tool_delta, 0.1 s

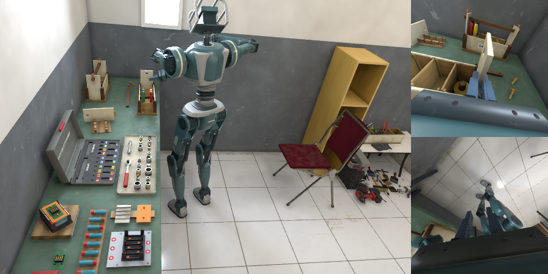R 143 869 2324, -3 96 -26, 95 -6 -31, 31. L -315 995 2217, -93 34 -16, -17 0 99, 7. Base. Camera 1143, 6 56 83, 99 -11 0

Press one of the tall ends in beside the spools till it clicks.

R500500500 L498500501500500500493 B500500500
